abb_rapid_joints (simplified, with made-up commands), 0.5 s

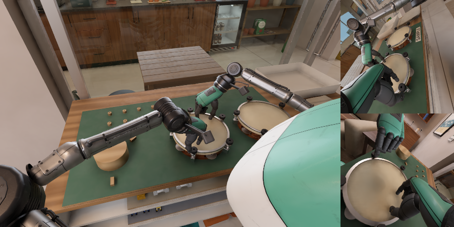R joints 105 27 -72 69 109 -80 -50, 636 -42 72, -1 -1 -100, -3 100 0, 22, tips 15 21 124, 15 72 125, 7 44 74, -10 41 66, -22 39 59. L joints 134 55 -101 126 97 -54 18, 484 55 100, -1 0 -100, -58 82 0, 18, tips 15 -23 125, 15 -70 126, 6 -43 74, -10 -40 66, -22 -39 60. Torso joints 113. Base. Camera 112 214 569, 75 -16 -64, -22 -98 -1
T_ROB_R: MoveAbsJ [104.6,27.0,-72.1,68.8,109.1,-80.1,-50.5], v10, fine, tool0;
T_ROB_R: g_MoveTo 21.5;
T_ROB_R: Set_thumb [15.1,21.2,124.5];
T_ROB_R: Set_index [14.8,72.0,125.0];
T_ROB_R: Set_middle [6.5,43.5,73.9];
T_ROB_R: Set_ring [-9.7,40.5,65.8];
T_ROB_R: Set_little [-21.5,39.2,59.4];
T_ROB_L: MoveAbsJ [134.4,55.5,-100.9,126.0,96.8,-54.4,17.8], v10, fine, tool0;
T_ROB_L: g_MoveTo 18.3;
T_ROB_L: Set_thumb [14.9,-23.3,124.5];
T_ROB_L: Set_index [15.2,-69.8,125.6];
T_ROB_L: Set_middle [6.3,-43.4,74.2];
T_ROB_L: Set_ring [-9.8,-39.9,66.1];
T_ROB_L: Set_little [-21.6,-39.0,59.7];
Set_torso [113.4];
Set_base [0.0,0.0,0.0];

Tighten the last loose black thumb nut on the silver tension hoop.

T_ROB_R: MoveAbsJ [104.3,26.8,-72.4,68.6,108.9,-80.1,-50.7], v10, fine, tool0;
T_ROB_R: g_MoveTo 21.3;
T_ROB_R: Set_thumb [15.2,21.8,124.5];
T_ROB_R: Set_index [14.9,72.9,126.0];
T_ROB_R: Set_middle [6.5,43.8,74.0];
T_ROB_R: Set_ring [-9.7,39.8,65.8];
T_ROB_R: Set_little [-21.2,39.3,59.3];
T_ROB_L: MoveAbsJ [141.8,46.3,-104.5,132.3,76.5,-71.8,77.3], v80, fine, tool0;
T_ROB_L: Set_thumb [15.2,-23.5,124.8];
T_ROB_L: Set_index [15.4,-70.3,125.8];
T_ROB_L: Set_middle [5.7,-43.4,74.8];
T_ROB_L: Set_ring [-9.8,-39.9,66.4];
T_ROB_L: Set_little [-20.9,-39.1,59.6];
Set_base [-0.1,0.0,0.0];
